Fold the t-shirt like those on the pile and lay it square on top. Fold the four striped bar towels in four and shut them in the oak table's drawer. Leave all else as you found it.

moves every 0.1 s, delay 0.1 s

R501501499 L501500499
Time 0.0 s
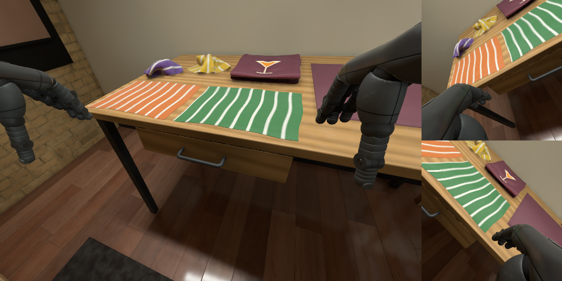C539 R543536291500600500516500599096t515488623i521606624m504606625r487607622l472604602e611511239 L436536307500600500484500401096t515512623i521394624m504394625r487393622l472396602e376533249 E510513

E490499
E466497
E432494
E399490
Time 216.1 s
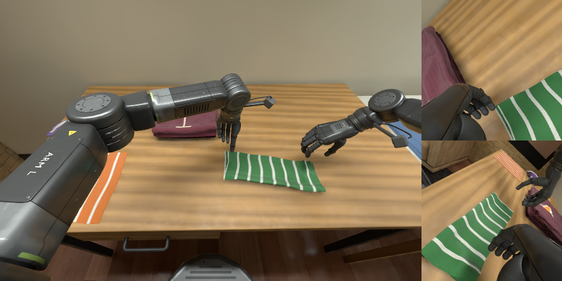C550 R595616337500600501400500499053t515513624i521581625m504581625r487582621l473583609e631547262 L520614346497592460493460408054t515487624i521419625m504419625r487418622l473416609e446554305 E500546

R473478497 L473479496509513499500e474490499
R471488497 L470487496508514499500
R469492498 L468491496507514498500
R466494497 L465492495506514498500
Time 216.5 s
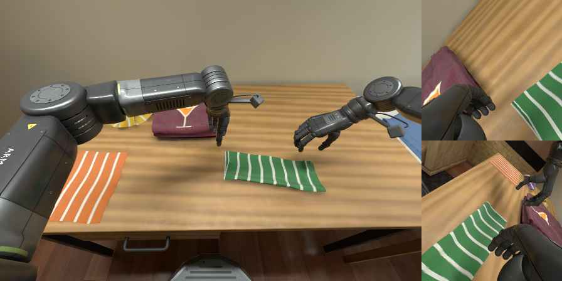C550 R584610337500600501400500499053t515513624i521581625m504581625r487582621l473583609e631544263 L509607346493596473475472407054t515487624i521419625m504419625r487418622l473416609e431550304 E500546

R464494496 L463493493506515498500
R463495496e482496528 L461494492506516497500
R462496496e481495528 L461496492505516497500
R461497496e480498529 L460496493504516497500
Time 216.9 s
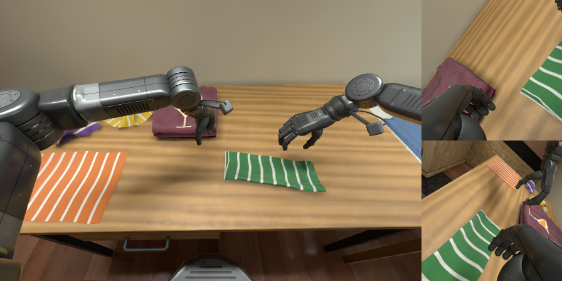C550 R570608336501600500400501500053t515513624i521581625m504581625r487582621l473583609e629541267 L495604344491598483455481413054t515487624i521419625m504419625r487418622l473416609e413551298 E500546

R460497496e479499530 L460497493504516498500e467505482
R460498496e477498530 L460498492504516498500e468505480
R461498497e476498530 L461497492503516497500
R460499497e474499531 L461499492502516497500
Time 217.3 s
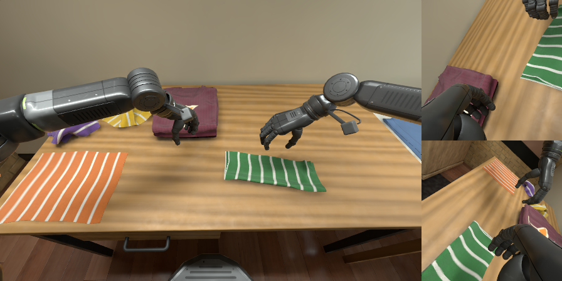C550 R554606335501600500400501500053t515513624i521581625m504581625r487582621l473583609e624539274 L479603342492599490436487424054t515487624i521419625m504419625r487418622l473416609e397551287 E500546

R460499497e473499530 L463500493502516498500
R461500498e471501531 L464500493502516498500
R461500498e470502530 L465501493502516497500
R462501498e469501529 L465503493502516497500
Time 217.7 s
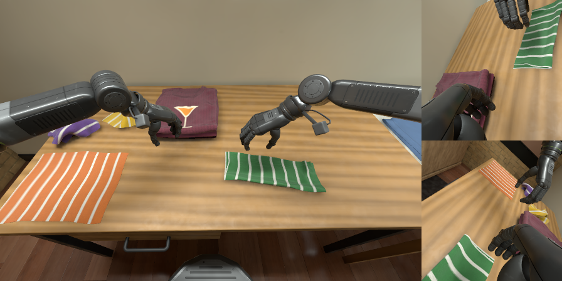C550 R539607335501600500400501500053t515513624i521581625m504581625r487582621l473583609e617537281 L465603340494600494421492440054t515487624i521419625m504419625r487418622l473416609e386553277 E500546

R461499498e467500528 L466501494502516498500
R461501497e467503527 L466503493501517498500
R460501498e464504527 L467503494501517498500
R460502498e463505526 L467505493501517498500
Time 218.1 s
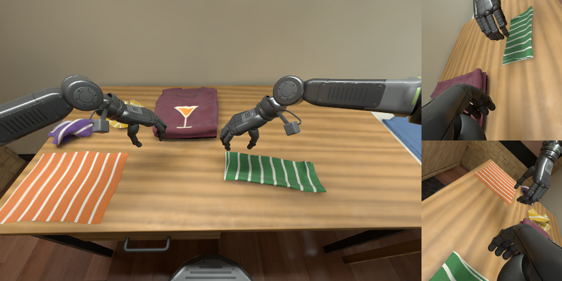C550 R523607335501600500400501499053t515513624i521581625m504581625r487582621l473583609e607534289 L451604338496600497409496459054t515487624i521419625m504419625r487418622l473416609e380555268 E500546

R460500499e462505524 L468503494501516498500
R460502497e462510523 L468506493501517498500
R460501498e460509522 L469505493501517498500
R462503497e462511519 L471507493500516499500
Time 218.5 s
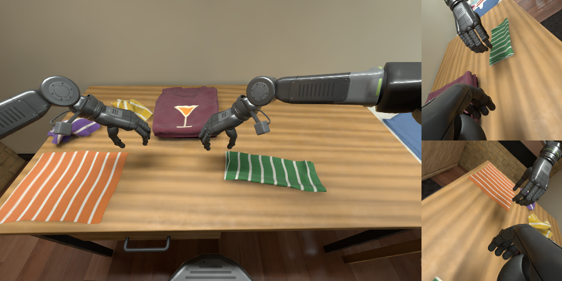C550 R507607335501600500400501499053t515513624i521581625m504581625r487582621l473583609e594532296 L438605336500600500402500481054t515487624i521419625m504419625r487418622l473416609e377556263 E500546

R466502498e463510517 L474506494500514500500
R472501498 L480504495500512500500
R480502498 L486505495500509500500
R488500498 L492502496500505500500
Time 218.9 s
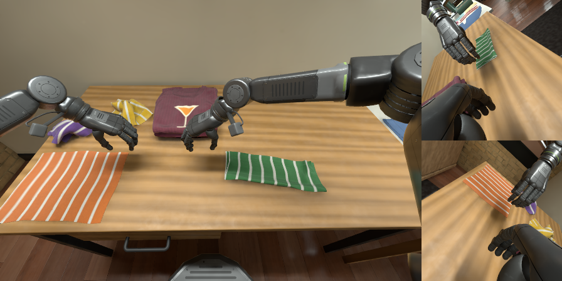C550 R495607335501600500400501499053t515513624i521581625m504581625r487582621l473583609e584531300 L430607335501600500400501498054t515487624i521419625m504419625r487418622l473416609e377557262 E500546

R495501498 L497501497500502500500
hold
R501500498
hold
hold
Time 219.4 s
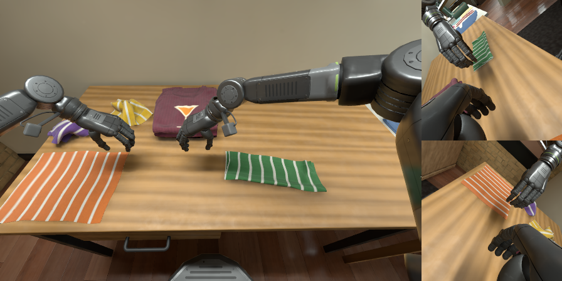C550 R493607335500600500400500499053t515513624i521581625m504581625r487582621l473583609e583531300 L428608334501600499400501500054t515487624i521419625m504419625r487418622l473416609e377557261 E500546

B501505500
B502512500
B504522500
B506531501
